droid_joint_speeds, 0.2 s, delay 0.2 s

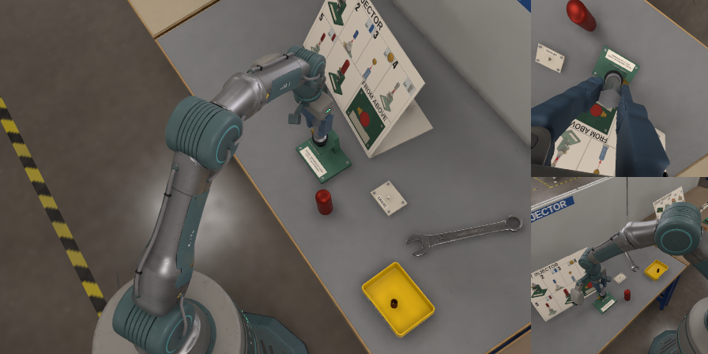R joints -41 43 89 0 49 15, 495 402 184, 0 -1 -100, -43 90 0, 26. Torso joints 254. Base. Camera 347 -415 1680, -1 43 -90, 94 -31 -16

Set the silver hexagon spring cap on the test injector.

[0.04, 0.04, -0.08, 0.01, 0.07, 2.04, 0.81, 0.000, 0.000, 0.000, 0.00]
